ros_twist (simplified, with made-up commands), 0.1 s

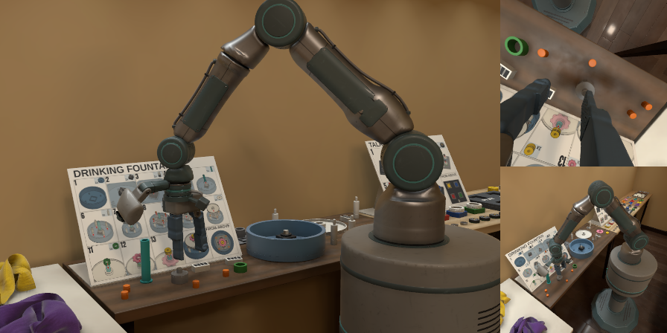R 455 317 69, 0 -1 -100, -1 100 -1, 55. Base. Camera -619 1073 470, 73 -67 -14, -68 -74 -1

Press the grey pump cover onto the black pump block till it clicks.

twist: {linear: {x: 0.000, y: 0.078, z: -0.031}, angular: {x: 0.00, y: 0.00, z: 0.00}}
gripper: {position: 0.055}
cmd_vel: {linear: {x: 0.000, y: 0.000}, angular: {z: 0.00}}
